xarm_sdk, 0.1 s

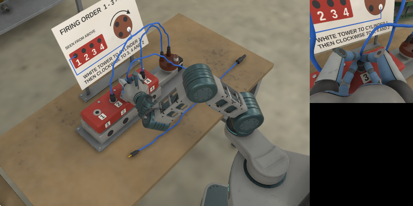R 673 -218 172, 60 -72 -35, -68 -22 -70, 19, tips 0 -15 153, 10 0 151, 0 23 157, -25 0 158. Base. Camera 274 655 1214, 19 -59 -78, -96 -28 -2
arm.set_servo_cartesian([673.2, -217.6, 171.8, -116.7, -38.3, -122.8])
arm.set_gripper_position(100)
arm.move_thumb(0.0, -15.3, 153.3)
arm.move_index(10.1, 0.0, 151.2)
arm.move_middle(0.0, 22.5, 156.6)
arm.move_ring(-24.6, 0.0, 158.0)
base.move(0.0, 0.0, 0.0)

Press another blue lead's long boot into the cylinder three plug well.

arm.set_servo_cartesian([673.0, -216.6, 174.5, -118.2, -38.3, -121.7])
arm.set_gripper_position(21)
arm.move_thumb(0.0, 3.2, 141.9)
arm.move_index(-14.8, 0.0, 132.5)
arm.move_middle(0.0, -15.7, 130.1)
arm.move_ring(17.6, 0.0, 128.8)
